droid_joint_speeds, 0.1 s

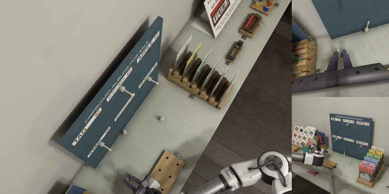R joints 43 74 -107 109 12 -63 -96, 848 130 76, 82 8 -56, 10 -99 0, 16. Torso joints 685. Base. Camera 736 147 1162, 26 -27 -93, -73 -68 0

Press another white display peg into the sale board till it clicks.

[-0.01, 0.00, 0.01, -0.01, 0.01, 0.00, 0.00, 1.00, 0.000, 0.000, 0.000, 0.00]
